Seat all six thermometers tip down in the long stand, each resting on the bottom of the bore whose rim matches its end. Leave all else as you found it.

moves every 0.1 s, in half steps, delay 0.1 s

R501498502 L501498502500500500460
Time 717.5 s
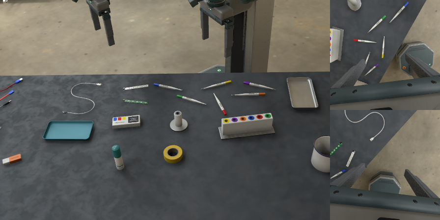C543 R414722603500600500452500588128e430667686 L521716561500600500452500588128e606644564

L502506494502492499460
L502516484507482498460
L503528472512470495460
L502532468514464493460
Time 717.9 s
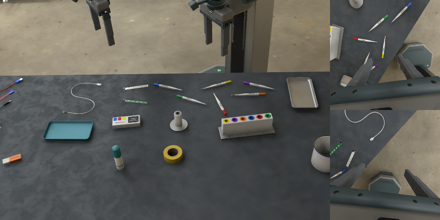C543 R414722603500600500452500588128e430667686 L521719558501600504444498583050e605645563

L504534464517458492480
R501498504 L504536464517458492500
L505538460517456492500
L505538458516456494500
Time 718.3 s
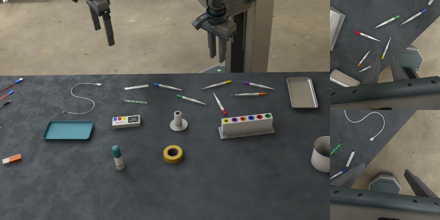C543 R414722603500600500452500588128e430667686 L521724552504599514428493569030e602647561

L503540457516456494500
L504540455517456492500
L504542455517456492500
L504542453515456492500
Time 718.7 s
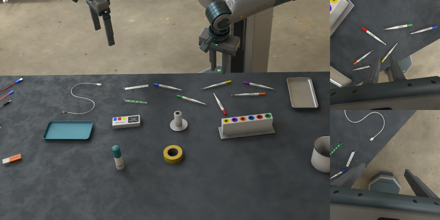C543 R414722603500600500452500588128e430667686 L522733543503596527410491543030e599652556

L504542455517456492500
L504542455517456492500
L503542457517456492500
L503542457517456492500
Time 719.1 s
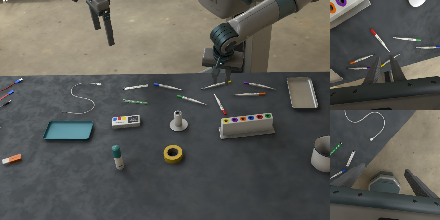C543 R414722603500600500452500588128e430667686 L522740535499593537402493517030e595657552

L503540459517456492500
L502540461516456494500
L502538463514456493500
L503538466514458493500
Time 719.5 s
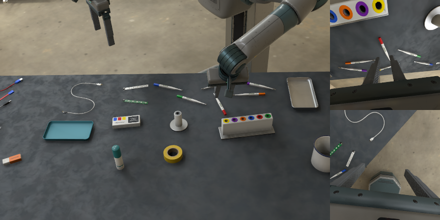C543 R414722603500600500452500588128e430667686 L523748528492589546401497489030e592663548

L503530474510468494500
hold
hold
hold
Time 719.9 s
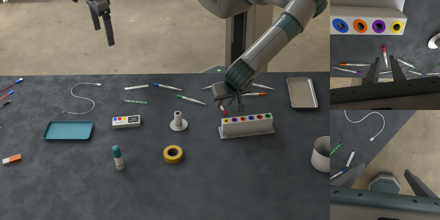C543 R414722603500600500452500588128e430667686 L523752524488587549403500476030e591667547

L501498502500500500500
L501498502
L501502502
L499518504
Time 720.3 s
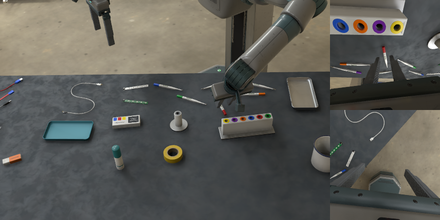C543 R414722603500600500452500588128e430667686 L523752524488586549403500475030e591667547

L499534504
L501534504
L501524502
hold
